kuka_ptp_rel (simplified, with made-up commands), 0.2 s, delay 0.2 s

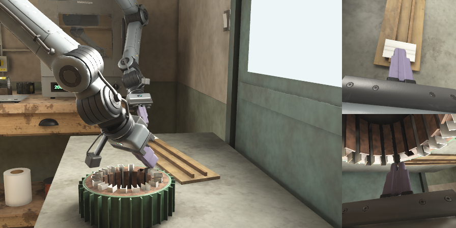R joints 39 53 -80 71 -27 24 31, 474 -283 98, 24 66 -71, -94 35 0, 2. L joints 7 64 -87 107 21 -9 -144, 247 212 77, 49 -51 -71, -72 -69 0, 0. Torso joints 651. Base. Camera 785 -1033 353, -32 93 -18, 94 33 1

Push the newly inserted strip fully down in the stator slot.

R: PTP_REL {A1 0.09, A2 1.42, A3 0.51, A4 2.42, A5 -0.42, A6 -0.90, A7 0.60}
R: GRIP(8.0)
L: PTP_REL {A1 -0.02, A2 -0.11, A3 -0.01, A4 -0.02, A5 0.02, A6 -0.05, A7 -0.03}
